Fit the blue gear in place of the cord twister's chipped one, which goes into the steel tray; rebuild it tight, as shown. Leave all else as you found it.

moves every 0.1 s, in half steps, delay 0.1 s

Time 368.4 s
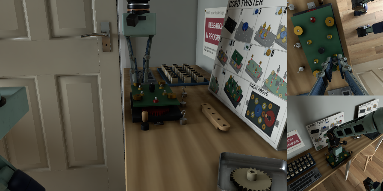C518 R494546443500600501400500492017e422432416

hold
R500504500
R500510498
R498512498
R498510500
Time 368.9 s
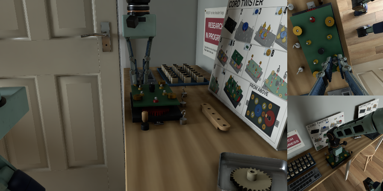C518 R494547442500600500400500492017e423432416

R500510500
R500508500
R500504500
hold
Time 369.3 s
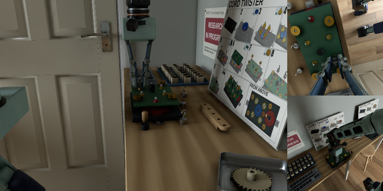C518 R493549443500600501400500492017e423433417

hold
R500508500
R500516500
R500520500
R500526500
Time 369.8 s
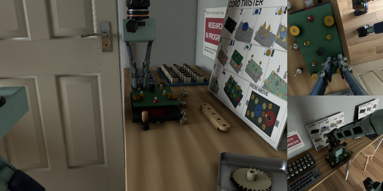C518 R493550443500600501400500492017e424433417

R500526500
R500522500
R500510500
R500502500
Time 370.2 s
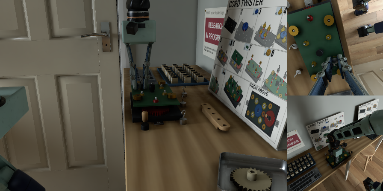C518 R494551443500600501400500492016e424433417

R500500500
hold
hold
R500500500500500500513
hold
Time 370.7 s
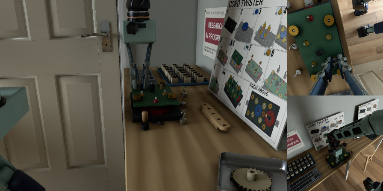C518 R494551443500600501400500492019e424433417

hold
hold
R500486500
R500460500
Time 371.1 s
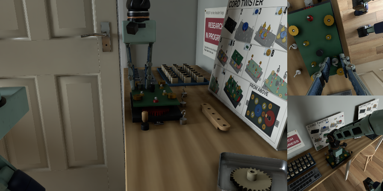C518 R493551443500600501400500492029e424433417

R502444500
R504444502
R519456506
R541476512
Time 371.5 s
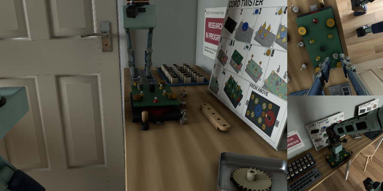C518 R494539443500600501400500492029e420431415

R564494518
R587500523
R599500526
R599504526
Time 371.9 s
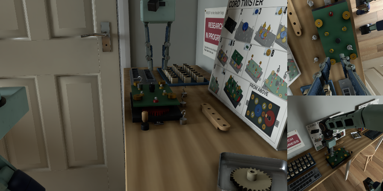C518 R513537448499600500400499493029e434439421

R589512523
R566528517
R543540512
R523548506
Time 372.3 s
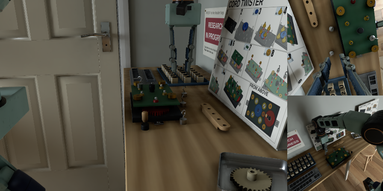C518 R527541451499600500400499493029e445448425

R508538503
R502518502
hold
hold
